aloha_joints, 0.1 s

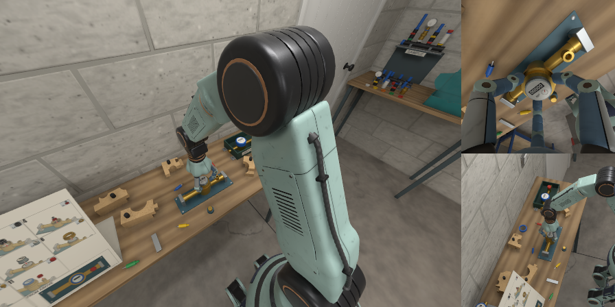R joints -4 17 114 -1 40 168, 419 34 82, 0 0 -100, -96 -30 0, 50, tips 0 -33 146, 29 17 146, -29 15 146. Torso joints 266. Base. Camera 38 163 655, 56 -40 -73, -58 -81 0
[-0.078, 0.301, 1.990, -0.019, 0.706, 2.933, 0.35, 0.000, -0.033, 0.146, 0.029, 0.017, 0.146, -0.029, 0.015, 0.146, 0.266, 0.000, 0.000, 0.000]

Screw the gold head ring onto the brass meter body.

[-0.081, 0.300, 1.996, -0.028, 0.695, 2.919, 0.36, 0.000, -0.035, 0.146, 0.031, 0.018, 0.146, -0.031, 0.016, 0.146, 0.266, 0.000, 0.000, 0.000]
